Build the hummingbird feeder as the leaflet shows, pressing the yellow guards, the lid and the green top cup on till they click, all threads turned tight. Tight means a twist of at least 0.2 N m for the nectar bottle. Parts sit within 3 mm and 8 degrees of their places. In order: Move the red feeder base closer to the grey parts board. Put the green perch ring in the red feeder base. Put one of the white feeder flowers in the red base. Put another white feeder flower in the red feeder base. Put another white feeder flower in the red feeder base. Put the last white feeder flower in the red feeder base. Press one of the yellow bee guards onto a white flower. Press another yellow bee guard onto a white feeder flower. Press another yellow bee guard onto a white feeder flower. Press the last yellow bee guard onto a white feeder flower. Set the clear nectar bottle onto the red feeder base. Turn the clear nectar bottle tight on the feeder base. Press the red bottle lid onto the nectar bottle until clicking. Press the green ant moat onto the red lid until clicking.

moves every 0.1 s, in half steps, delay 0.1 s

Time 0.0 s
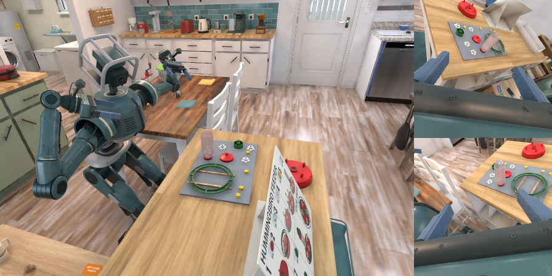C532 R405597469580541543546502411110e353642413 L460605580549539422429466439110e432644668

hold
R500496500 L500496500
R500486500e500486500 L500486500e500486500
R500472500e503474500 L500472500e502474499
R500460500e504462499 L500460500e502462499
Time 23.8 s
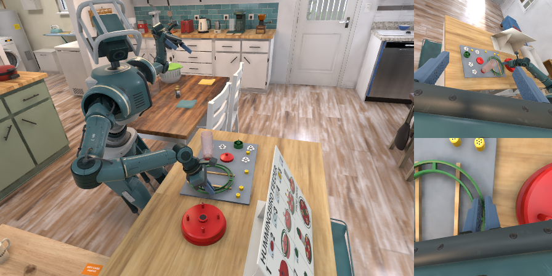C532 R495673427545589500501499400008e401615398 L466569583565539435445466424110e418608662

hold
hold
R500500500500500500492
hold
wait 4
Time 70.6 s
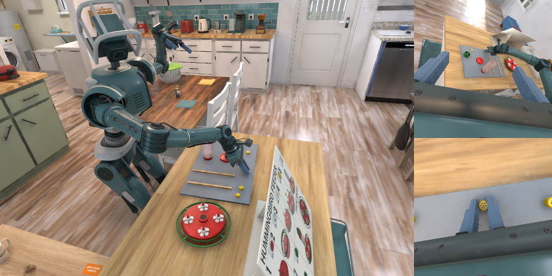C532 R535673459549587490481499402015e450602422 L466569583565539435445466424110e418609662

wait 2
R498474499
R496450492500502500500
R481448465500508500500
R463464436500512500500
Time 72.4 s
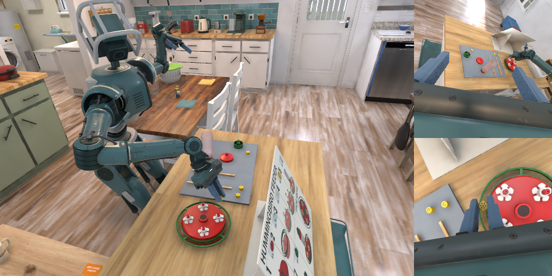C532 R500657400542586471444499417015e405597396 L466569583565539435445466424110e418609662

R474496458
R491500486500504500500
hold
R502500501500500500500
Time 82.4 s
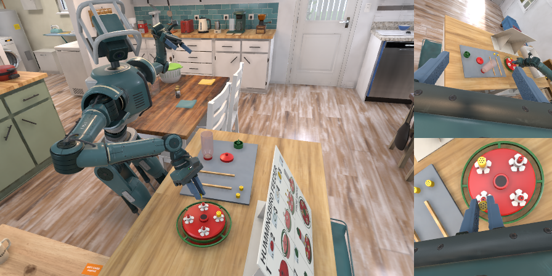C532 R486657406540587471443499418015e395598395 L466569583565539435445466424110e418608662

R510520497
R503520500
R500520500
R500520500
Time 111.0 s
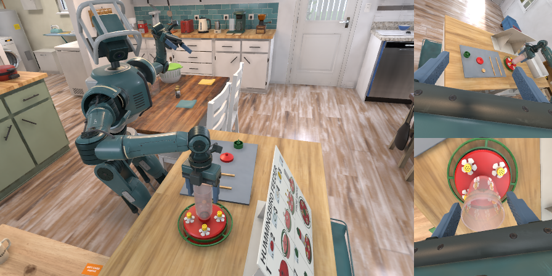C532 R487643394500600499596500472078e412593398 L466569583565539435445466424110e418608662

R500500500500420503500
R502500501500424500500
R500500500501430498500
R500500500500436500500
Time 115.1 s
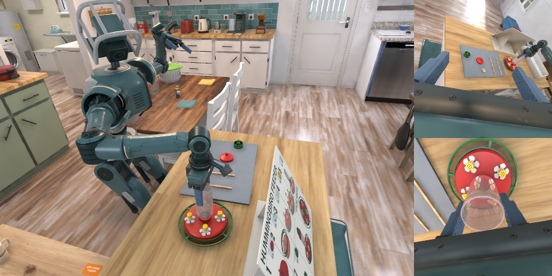C532 R487644394499600500451500413056e413593398 L465569584566539435445466424110e418608662

R498510496496608502500
R498510496496606502500
R498510496496608502500
R498510496496608502500e502494501
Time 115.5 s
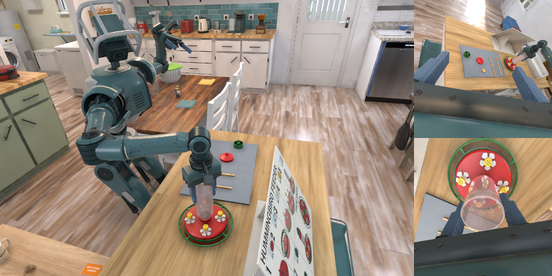C532 R488644394500600500404500473056e413594398 L465569584566539435445466424110e418608662

R498510496498604503500
R495506496498582503500
R495504496498556503500
R497502498498528503500
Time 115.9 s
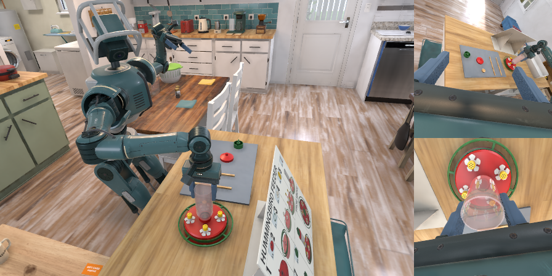C532 R487644394500600500405500531056e412593398 L466569583565539435445466424110e418608662

hold
hold
R498502499498500503515
hold
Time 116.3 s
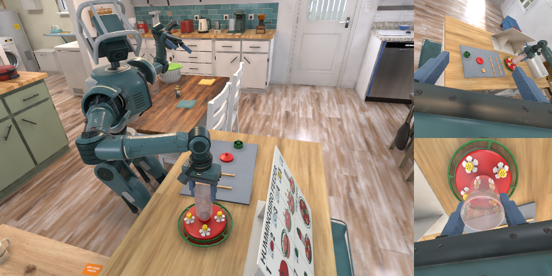C532 R487644394500600500406500535060e412593398 L466569583565539435445466424110e418608662

hold
hold
R500500500500498500500
R500500500500484500500
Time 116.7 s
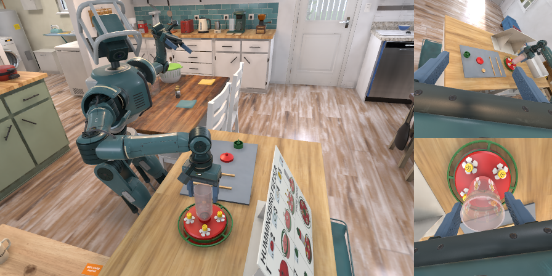C532 R487644394499600499406499535071e413593398 L466569583565539435445466424110e418608662

R500500500500464500500
R500500500502434501500
R498500499502408501500
R500500500502398501500
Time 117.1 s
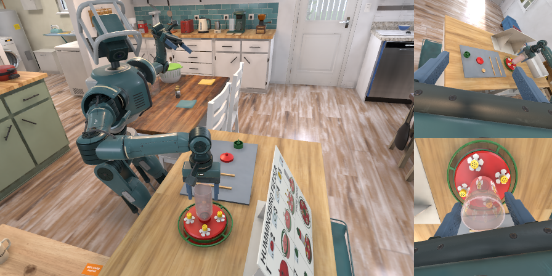C532 R487644394499600499400498491071e413593398 L466569583565539435445466424110e418608662

R500500500500394500500
R500500500500394500500
R500500500500392500500e500494500
R500502500500394503500
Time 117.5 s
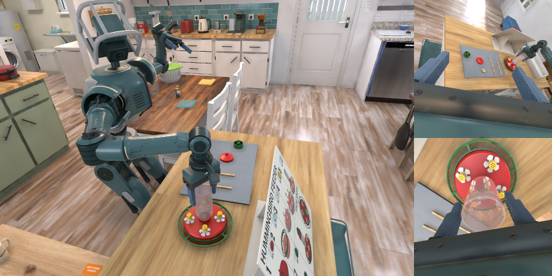C532 R487644394499600499436498423071e413593398 L466569583565539435445466424110e418608662

R500500500502396501500
R500500500502394501500
R501500498500394500500
R500500500500394500500
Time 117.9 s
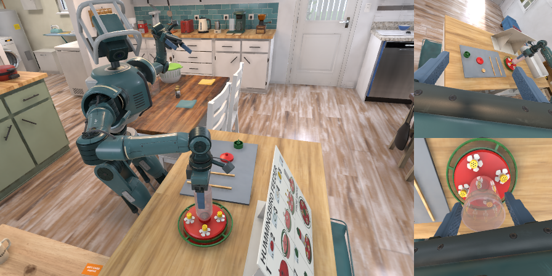C532 R487644394499600498508499400071e413593398 L466569583565539435445466424110e418608662

R500500500502394501500
R500500500502394501500
R500500500500394500500e500496500
R500500500500394500500
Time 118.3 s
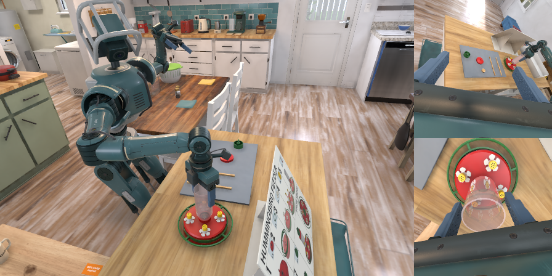C532 R487644394499600499576500435071e412593398 L466569583565539435445466424110e418608662

R500500500502394501500
R500500500500394503500
R500500500502394501500
R500500500502394501500
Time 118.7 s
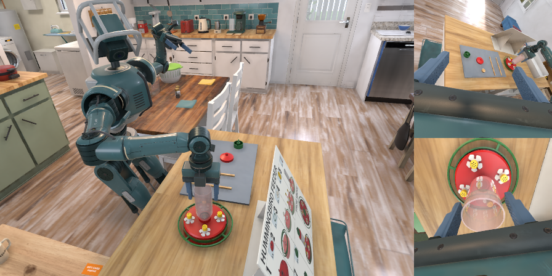C532 R487644394499600499600501507071e412594398 L466569583565539435445466424110e418608662

R500500500500398500500e497494500
R500500500500420500500
R500500500500448500460
R500500500500474500460
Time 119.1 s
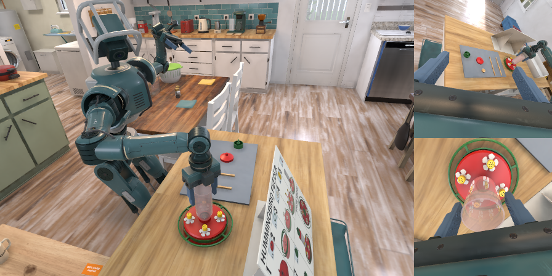C532 R487644394500600499579501561070e412593398 L466569583565539435445466424110e418608662

R500500500500492500460
R500500500500500500460
R500500500500502500490
R500500500500500500490
R500500500500500500490
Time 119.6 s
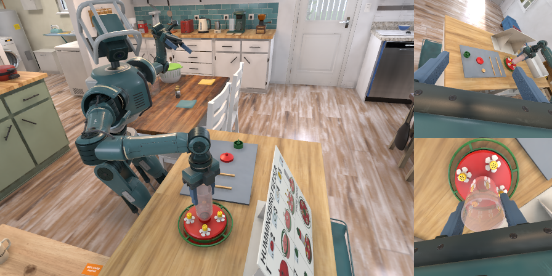C532 R487644394500600499577501564057e412593398 L466569583565539435445466424110e418608662

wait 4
R500504500500516500500
R500508500500538500500
R500510500500568500500
R500510500500592500500
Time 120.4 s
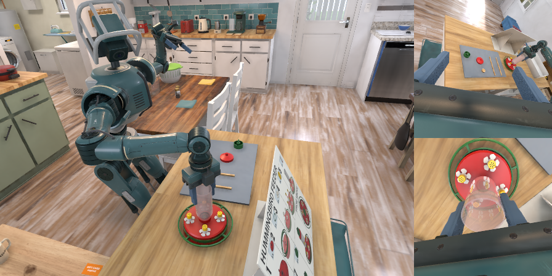C532 R487644394500600499588501548057e412593398 L465569584565539435445466424110e418608662

R500510500500604500500
R500510500498606499500
R500510500498608499500
R500510500498606499500e497496500
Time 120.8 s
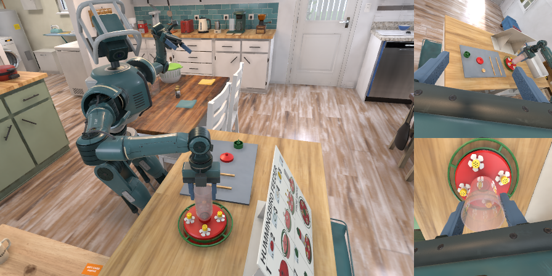C532 R487644394499600499597501476057e413594398 L465569584565539435445466424110e418608662

R500510500498606499500
R500510500498608499500
R498510499497608500500
R498510499496608499500
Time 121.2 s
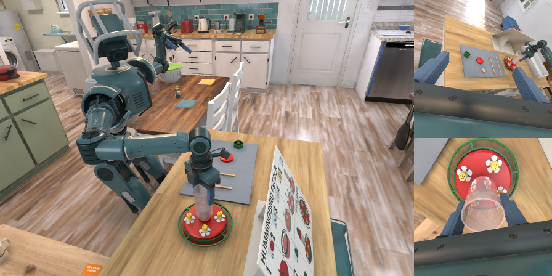C532 R487644394499600500552500415057e413593398 L465569583565539435445466424110e418608662

R498510499496608499500
R498510499497608500500
R498510499497606500500
R500510500496608499500e500496500
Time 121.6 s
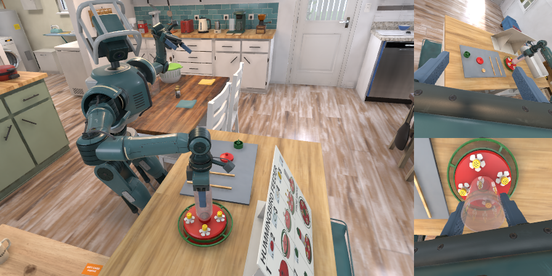C532 R487644394499600500477500403057e413594398 L465569583565539435445466424110e418608662

R500510500496606502500e502492501
R500510500496606502500
R498510499496606502500
R498510499496608502500
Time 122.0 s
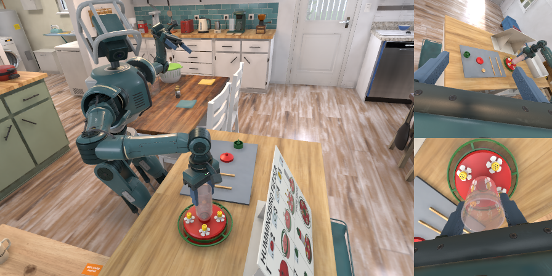C532 R487644394499600500415500447057e412593398 L465569584566539435445466424110e418608662

R498510499496608502500
R500510500496604502500
R500508500498580503500
R501504498498552503500
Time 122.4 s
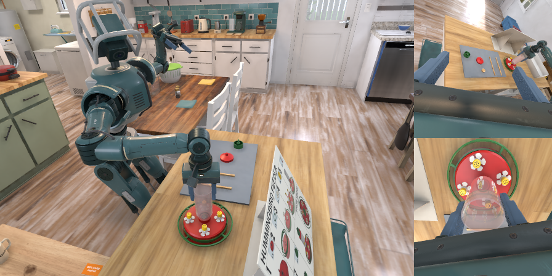C532 R487645394500600500402500519057e412594398 L465569584565539435445466424110e418608662

R501504498498528503500
hold
R498504499
hold
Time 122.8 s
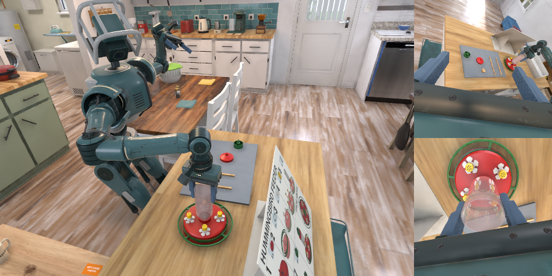C532 R487645394499600500406499535057e413594398 L465569583565539435445466424110e418608662

R498504499499500502515
hold
hold
hold
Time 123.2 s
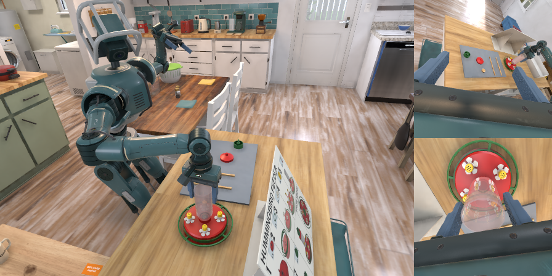C532 R487645394499600500406499535072e413594398 L466569583565539435445466424110e418608662

R500500500499496502500
R500500500499484502500
R500500500500464500500
R500500500500434500500
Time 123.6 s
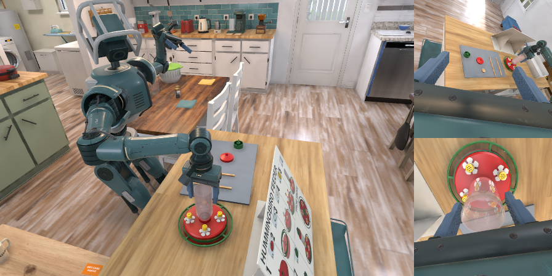C532 R487645394498600499404499527072e413594398 L466569583565539435445466424110e418608662

R500500500502410501500e502494501
R500500500502398501500
R500500500500394500500
R500500500500392500500
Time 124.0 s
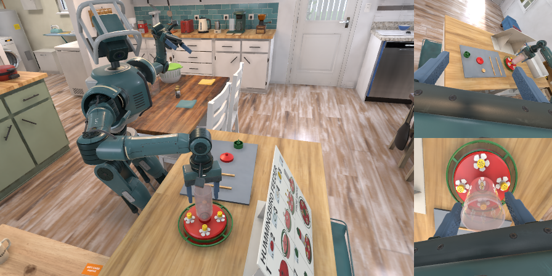C532 R487645394498600499407498463072e413593398 L466569583565539435445466424110e418608662

R500500500502394501500
R500500500502396501500
R500500500500394500500
R500500500500394500500e497492500
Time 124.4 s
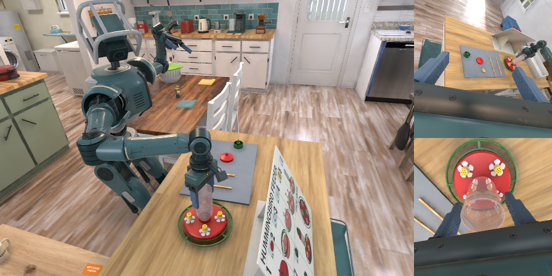C532 R487645394499600499460498408072e413594398 L466569583565539435445466424110e418608662

R500500500502394501500
R500500500502394501500
R500502500499394502500
R500500500500394500500
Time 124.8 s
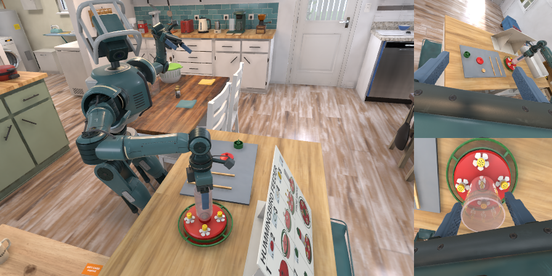C532 R487645394499600499536499407072e412593398 L466569583565539435445466424110e418608662

R500500500502394501500
R500500500502394501500
R500500500502392501500
R500500500500394500500
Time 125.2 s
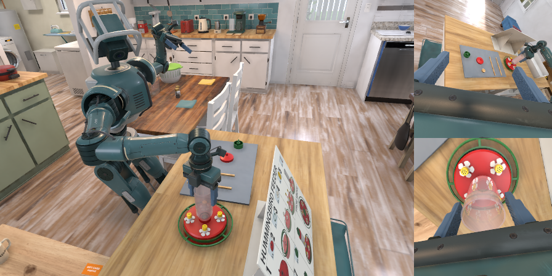C532 R487645394499600499591500459072e412594398 L466569583565539435445466424110e418608662

R500500500500394500500
R500500500500394503500e499494502
R500500500500398503500
R502500501500422500500
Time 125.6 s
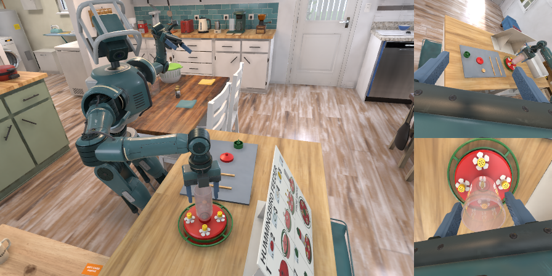C532 R487645394499600499594501535072e412593398 L466569583565539435445466424110e418608662

R500500500500448500460
R500500500500474500460
R500500500500492500460
R500500500500500500460
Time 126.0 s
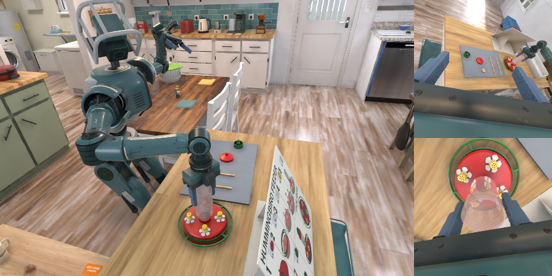C532 R487645394500600499577501564057e412594398 L466569583565539435445466424110e418608662

R500500500500500500490
R500500500500500500490
R500500500500500500490
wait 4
R500510500500516500500
R500518500500538500500
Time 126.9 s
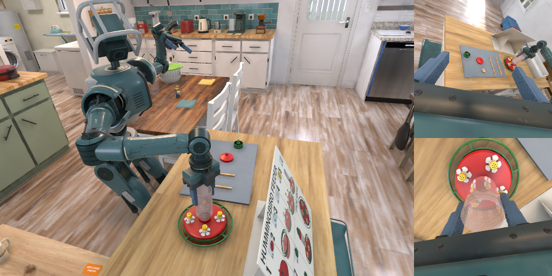C532 R487645394500600499580501561057e412594398 L466569583565539435445466424110e418608662

R500520500500568500500
R500520500500594500500
R500520500500608500500
R500520500498610499500e497498500
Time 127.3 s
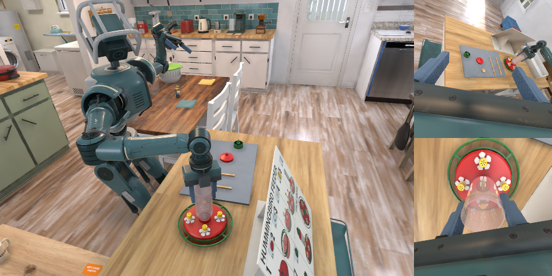C532 R487645394499600499600501503057e413594398 L465569584566539435445466424110e418609662

R500520500498610499500
R501520498498610499500
R501520498498610499500
R498520499497608498500
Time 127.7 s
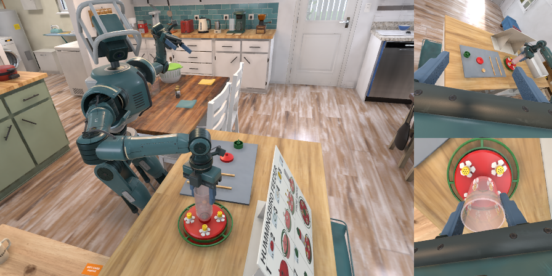C532 R487645394499600499572500431057e413594398 L465569584566539435445466424110e418608662

R498520499497610498500
R500520497498612499500
R500520497497610500500
R500520500496610499500e497496500
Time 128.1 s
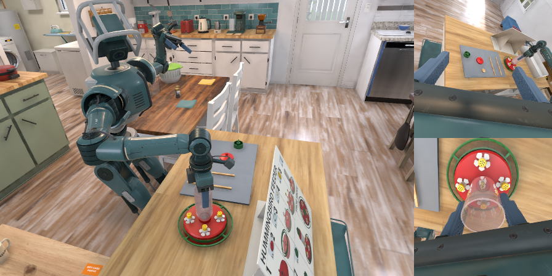C532 R487645394499600500502500400057e413594398 L465569584566539435445466424110e418608662

R498520499496612499500
R498520499497610500500
R498520499497610500500
R498520499497608500500
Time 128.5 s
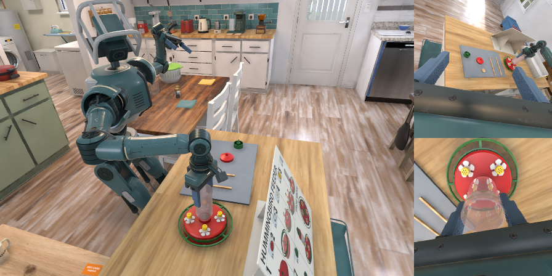C532 R487645394499600500429500429057e413593398 L465569584566539435445466424110e418608662

R498520499496610502500
R498520499496606502500
R498520499496582502500
R498520499496558502500
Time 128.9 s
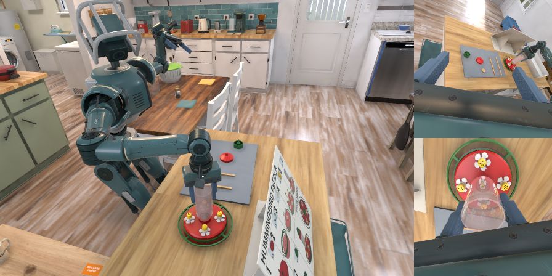C532 R487645394500600500400500493057e413594398 L465569584566539435445466424110e418608662

R498520499496546502500
R498520499498542503500
R498520499498542503500e502496501
R498520499498542503500
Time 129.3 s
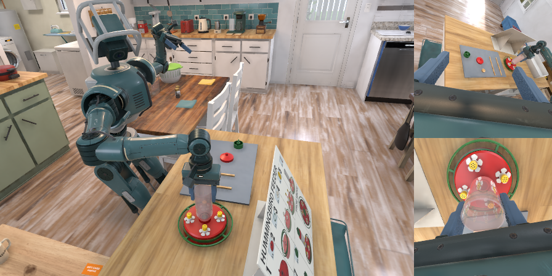C532 R487645394500600500403500523057e413594398 L465569584566539435445466424110e418608662

R498520499499542502500
R498520496499540502500
R498520496498526503500
R498520496498512503500
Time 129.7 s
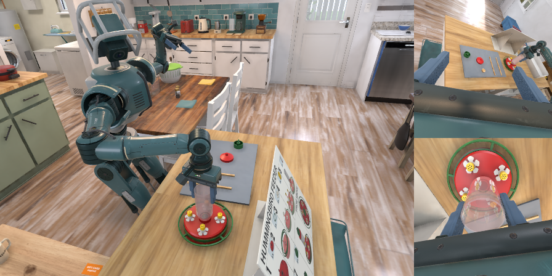C532 R487645394500600500411500546057e413593398 L465569584566539435445466424110e418608662

hold
hold
R498512496
R498504496499504502519
hold
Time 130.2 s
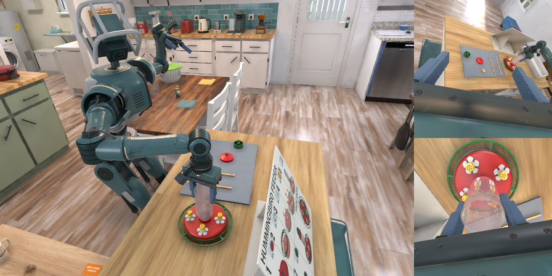C532 R487645394500600500411500547057e412593398 L465569584566539435445466424110e418608662

hold
R500500500499500502500
R500494500
R500470500
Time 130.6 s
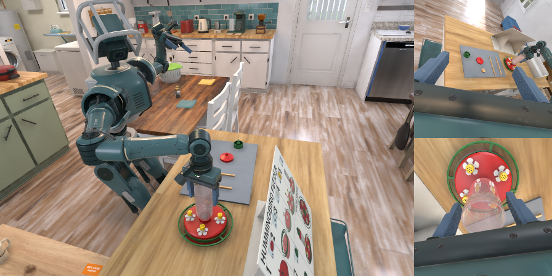C532 R487646394499600499412499547076e413593398 L466569583565539435445466424110e418608662

R502444504498498499500
R507438528494482498500
R516452555491464496500
R523486578488450493500
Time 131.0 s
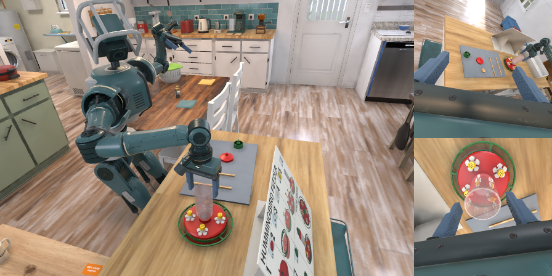C532 R488635397500600497408502539076e414591399 L466569583566539435445466424110e418608662

R528516592486442492500
R528532599486436492500e524498508
R529534603484436491460e526496509
R531532601484436491460e533498513
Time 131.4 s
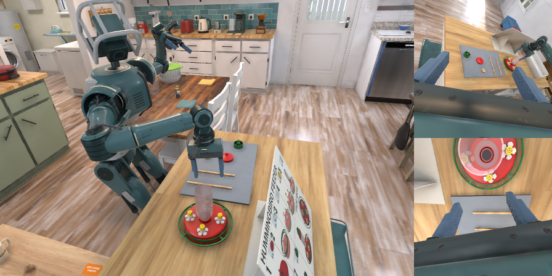C532 R494638417509599488400509496075e419590400 L466569583565539435445466424110e418608662

R530532603486436492460e542502517
R529532600487436490468e541500519
R531530601487436490500
R530530603486436489500
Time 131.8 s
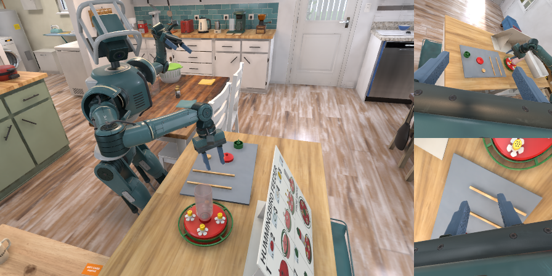C532 R501645439523596485414512450039e428590405 L466569583565539435445466424110e418608662

R528532605484436491500
R530532603484436491500
R531530604487436490500
R530530606487436490500e554506544
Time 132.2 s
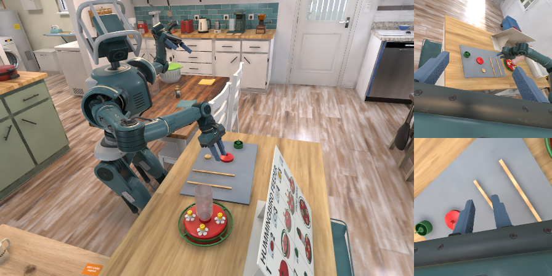C532 R508652461536592488448509415030e440592412 L466569583566539435445466424110e418608662

R528530605486438489500e555506550
R528528599486440489500e551506552
R523528588489446492500
R514516554494468495500
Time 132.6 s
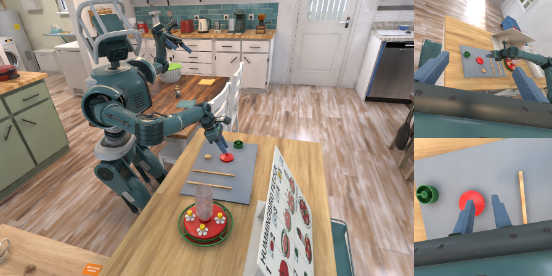C532 R514658483546589496491501400030e451594423 L466569583565539435445466424110e418608662

hold
hold
R500500497500500500500
hold
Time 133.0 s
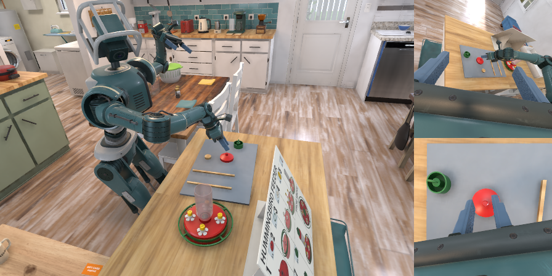C532 R515659487547588499500499400030e452594424 L466569583565539435445466424110e418608662

hold
R503520500500498500500
R504540501
R503546502500498500500
